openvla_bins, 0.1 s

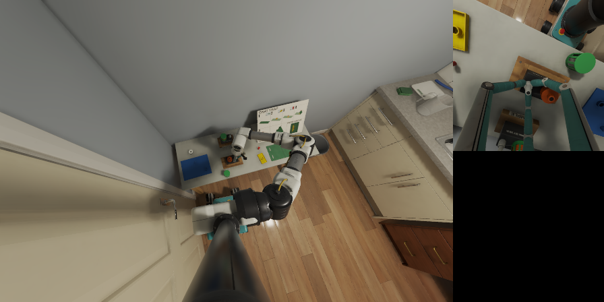R 77 53 1205, 0 36 93, -99 13 -5, 12, tips 0 -12 199, 10 6 199, -12 6 199. Camera 1212, 0 -36 -93

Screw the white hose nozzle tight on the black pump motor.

128 128 128 128 128 128 19 128 115 132 148 134 136 110 139 136
